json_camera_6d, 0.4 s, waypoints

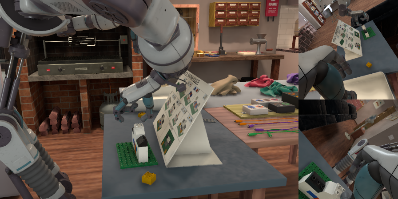R -60 71 932, -17 82 55, -96 0 -29, 36, tips 22 19 142, 23 97 144, 9 54 92. L -63 -284 1518, 2 96 26, -43 -23 87, 46, tips 21 -25 153, 33 -91 155, 9 -91 154. Base. Camera 1224, -2 -97 -26
{"right": {"position": [-0.060, 0.071, 0.932], "rotation": [0.234, 0.573, -0.785, -0.958, -0.002, -0.288], "gripper": 0.036, "thumb": [0.022, 0.019, 0.142], "index": [0.023, 0.097, 0.144], "middle": [0.009, 0.054, 0.092]}, "left": {"position": [-0.063, -0.284, 1.518], "rotation": [-0.904, 0.126, -0.409, -0.428, -0.232, 0.874], "gripper": 0.046, "thumb": [0.021, -0.025, 0.153], "index": [0.033, -0.091, 0.155], "middle": [0.009, -0.091, 0.154]}, "base": [0.000, 0.000, 0.000]}

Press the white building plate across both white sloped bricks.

{"right": {"position": [-0.080, 0.062, 0.929], "rotation": [0.210, 0.322, -0.923, -0.967, -0.069, -0.245], "gripper": 0.047, "thumb": [0.023, 0.011, 0.153], "index": [0.022, 0.104, 0.154], "middle": [0.009, 0.054, 0.092]}, "left": {"position": [-0.063, -0.283, 1.519], "rotation": [-0.904, 0.126, -0.410, -0.428, -0.231, 0.874], "gripper": 0.046, "thumb": [0.022, -0.025, 0.153], "index": [0.033, -0.091, 0.155], "middle": [0.009, -0.091, 0.154]}, "base": [0.000, 0.000, 0.000]}
